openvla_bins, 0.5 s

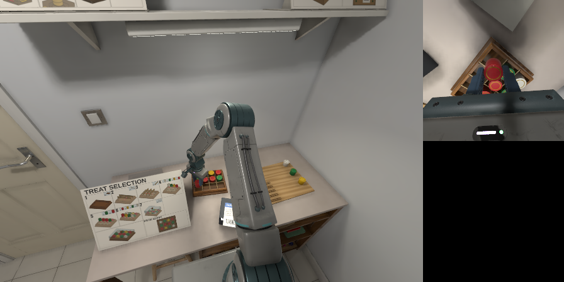R -76 228 913, -1 76 65, -80 -39 45, 34. Base. Head -14 40. Camera 856, 0 -77 -64

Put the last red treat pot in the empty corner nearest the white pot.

128 148 145 126 127 127 0 128 128 128 128 128
